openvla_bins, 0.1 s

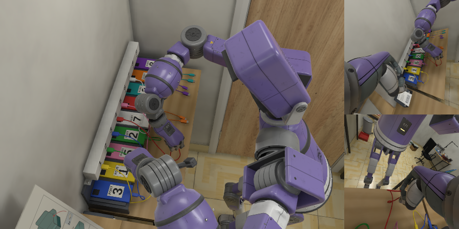R 4 117 1237, -3 56 83, 79 53 -33, 0, tips 14 40 105, 20 48 107, 7 45 63, -10 43 55. L -72 161 884, 0 58 82, 58 67 -47, 5, tips 17 -32 106, 18 -62 108, 6 -43 74, -10 -41 66. Base. Camera 2078, 0 -58 -82

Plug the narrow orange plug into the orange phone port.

125 132 124 128 128 127 0 128 128 128 128 128 128 128 128 128 128 128 128 128 128 128 128 128 128 13 128 128 128 128 128 128 128 128 128 128 128 128 128 128 128
